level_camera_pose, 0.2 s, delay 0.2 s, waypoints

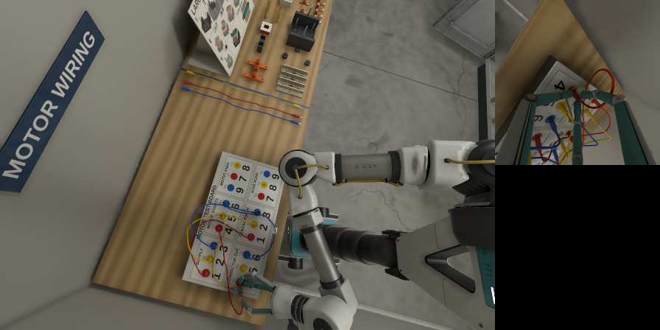R 74 777 -200, -62 78 8, -77 -63 8, 14, tips 0 -17 199, 10 5 198, -10 6 198. Base. Camera 847, 11 96 24, 99 -12 0
R519694200438578508423437508014t500500500i500500500m500500500 B500500500

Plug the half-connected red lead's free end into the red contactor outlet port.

R521690200437578506423437508021t500500501i505503502m494504502
